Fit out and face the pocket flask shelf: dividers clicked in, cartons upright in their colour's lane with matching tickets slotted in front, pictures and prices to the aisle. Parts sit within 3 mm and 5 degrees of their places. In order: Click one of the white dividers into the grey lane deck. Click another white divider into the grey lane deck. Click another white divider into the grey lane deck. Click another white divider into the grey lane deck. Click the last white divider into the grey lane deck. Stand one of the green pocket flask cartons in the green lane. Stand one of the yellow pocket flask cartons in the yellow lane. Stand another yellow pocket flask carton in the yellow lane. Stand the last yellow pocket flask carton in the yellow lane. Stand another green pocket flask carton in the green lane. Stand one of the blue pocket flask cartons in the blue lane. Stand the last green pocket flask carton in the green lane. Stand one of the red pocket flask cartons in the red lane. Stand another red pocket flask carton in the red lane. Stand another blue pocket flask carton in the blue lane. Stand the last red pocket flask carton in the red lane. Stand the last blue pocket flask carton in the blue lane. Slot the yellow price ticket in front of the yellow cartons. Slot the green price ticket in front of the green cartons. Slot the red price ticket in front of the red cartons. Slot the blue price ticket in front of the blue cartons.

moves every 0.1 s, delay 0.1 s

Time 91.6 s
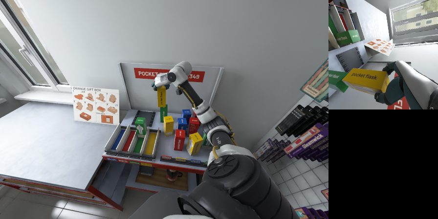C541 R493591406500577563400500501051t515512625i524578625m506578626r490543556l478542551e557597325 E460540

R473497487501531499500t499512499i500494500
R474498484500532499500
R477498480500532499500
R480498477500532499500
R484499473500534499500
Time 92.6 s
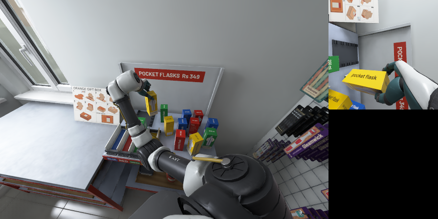C541 R479591383558577525461499592051t514512625i524578626m506578626r490543556l478542551e487609304 E460540

R500500469499533499500
R501502477499530499500
R501509487499523499500
R500516494500515499500
R500529497500507499500
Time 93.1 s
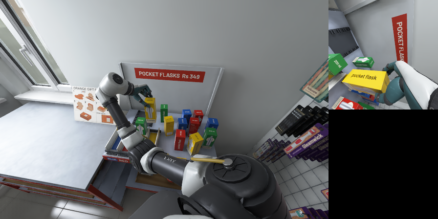C541 R479594371563577494510500600051t514512625i524578626m506578626r490543556l478542551e480605300 E460540

R500542498
R500548498
R500544498
R500533498
R500521498
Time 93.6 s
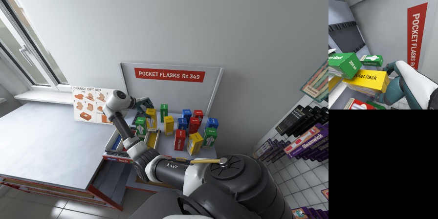C541 R479615370564577491514500599051t514512625i524578626m506578626r490543556l478542551e484614295 E460540

R499509498
R499502498
hold
Rt501513499
hold
R500499499
R500505499500501501500
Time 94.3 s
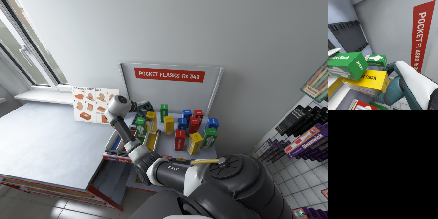C541 R479619370564577491514500599051t514512625i524578626m506578626r490543556l478542551e486616293 E460540

R500512499
R501519499501501501500
R501523499
R500522499
R500518499
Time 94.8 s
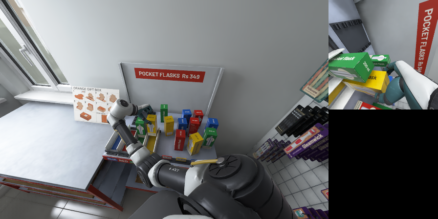C541 R479627370563577491515500599051t514512625i524578626m506578626r490543556l478542551e488619291 E460540

R499514499
R500510498
R500505498
R500502499t500508499i500496499m500496499
Rt500502500i500499500m500499500
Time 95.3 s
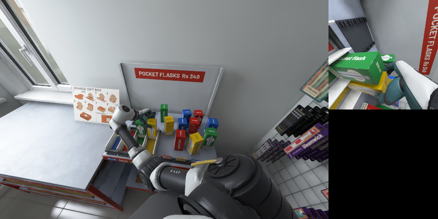C541 R479634370563577491515500599051t514512625i524578626m506578626r490543556l478542551e489621290 E460540

Rt500499500i500502500m500502500
Rt501497500i500504500m500504500
Rt501497500i500504500m500504500
R500499499
Ri500502500m500502500
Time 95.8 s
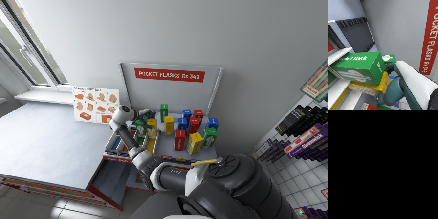C541 R479635371563577491515500599058t514509625i524582626m506582626r490543556l478542551e490621290 E460540

Rt500501500r500499502l500499501
R500498498t500502500r500498506l500498503
Rr500499504l500499505
Rr500497504l501499503
Rr500498503
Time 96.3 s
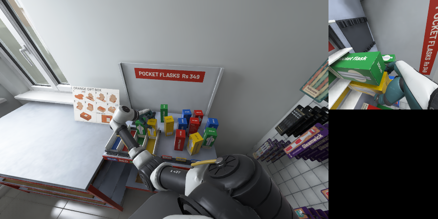C541 R479635371563577491515499599059t515509625i524583626m506584626r490541561l478541555e490621290 E460540

R500493498r500499503l500500502
R500487498l500500502
R501479499500499500500
R503473499500496500500t500497500i500503500m500503500r500501501l500500501
R513477501500492500500t500495500i499506500m500506500r500501502l500500501
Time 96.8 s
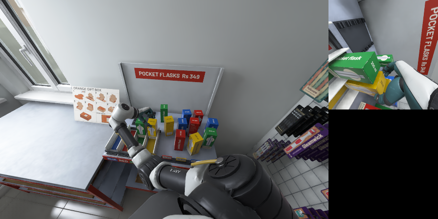C541 R479630371563578492514500599059t515509625i524584626m506584626r490540564l478540557e489620290 E460540

R525486503500488499500m500505500
R539495506500485499500r500500501l501500501
R547498508500483499500
R547498508500483499500l500499501
R540498507500486499500l500499501
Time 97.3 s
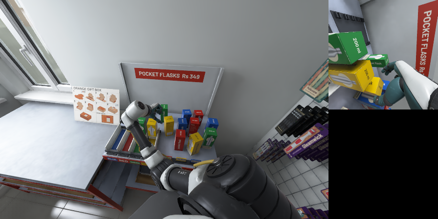C541 R496625374564577506490500600069t515505625i523589626m506589626r490540566l479540558e501626290 E460540

R528498504500490500500
R518498502500494500500
R508498501500497500500
hold
R500499499
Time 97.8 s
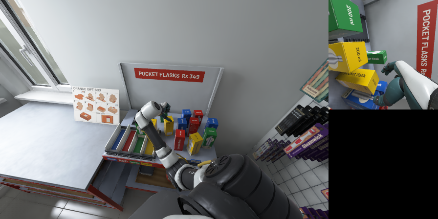C541 R507625377562577515477500597070t515505625i523589626m506589626r490540566l478539559e517631292 E460540

hold
hold
R500505498
R500511498
R500515498
R499516499t500504500i500497500m500495500
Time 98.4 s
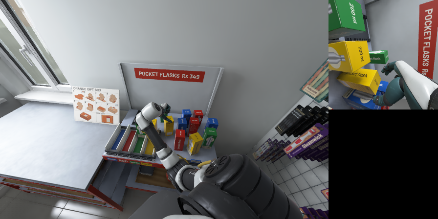C541 R507628377562577515477500597070t515505625i523589626m506589626r490540566l478539559e518631291 E460540

R499515499
R500511499i500497500m500495500
R500507499t500504500i500497500m500495500
R500505499i500496500m500495500
Rt500503500m500495500
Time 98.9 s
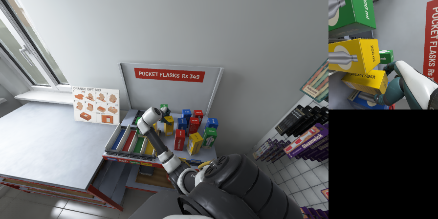C541 R507635377562577515477500597060t515509625i523586626m506583626r490540566l478539559e520633288 E460540

Rt500504500i500496500m500494500
Ri500496500m500499500
Rt500499500i501496500
Ri501495500
Rt500502500i500499500m500497499
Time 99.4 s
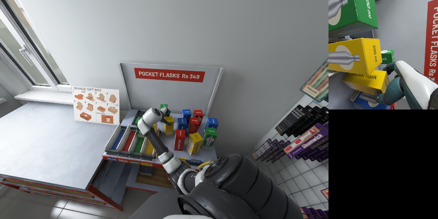C541 R507635377562577515477500597054t515511625i523580626m506580626r490540566l478539559e520633288 E460540

Rt501509500i499499500m500495499r500500499l501500499
Rt501513499i499497499m500494499r500500497l501500497
Rt501513499
R499495499t501513498i500494499m500493498r500500497l501500497
R499487498m500492498r500500497
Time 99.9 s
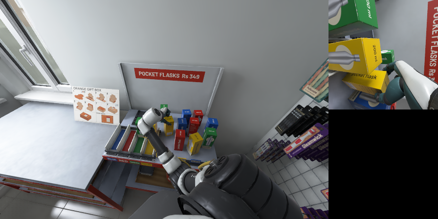C541 R507635377562577515477500597051t515513625i523579625m506579626r490540563l479539557e520633288 E460540

R499473498501495499500r500500497l500500498
R500457498501488500500r500500497l500500498
R501445497500481500500
R501439496500474500500r500501497l500501498
R499442496500469500500
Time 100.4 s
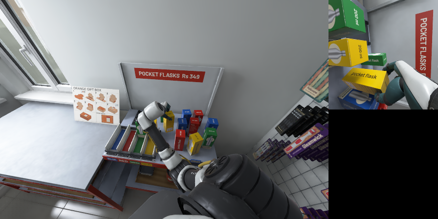C541 R507621377560577524463500593051t516513624i524579625m507578625r490540559l479539554e521631292 E460540

R496446497500467501500
R490451498499466500500t499512499r499501499l500501499
R482456498499465500500
R476464498500464500500
R471471497500464501500r500501499l500501499
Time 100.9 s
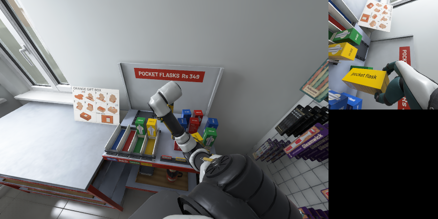C541 R503596377538576552419500558051t515513624i524579625m507578625r490541557l478541552e538621310 E460540

R469479495499463501500
R468487494498464501500
R469493492498463501500
R469496490499463501500
R472498487499463501500
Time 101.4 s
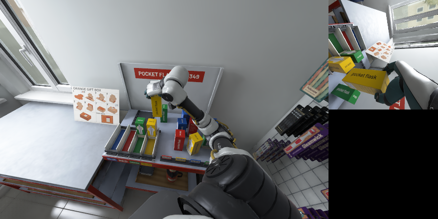C541 R487587376500577564400502498051t515512624i524579625m507578625r490542556l478542551e561602321 E460540

R475498484499463502500
R480498480499463502500
R485498476499463501500
R490502471499463501500
R494507466499464501500
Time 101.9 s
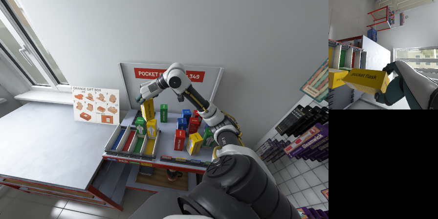C541 R475586366462577551421501439051t515512624i524579625m507578625r490542556l478542551e564594324 E460540

R499517463499465501500
R504527460499467500500
R507538461499471500500
R509546465499475500500
R507547473500482500500
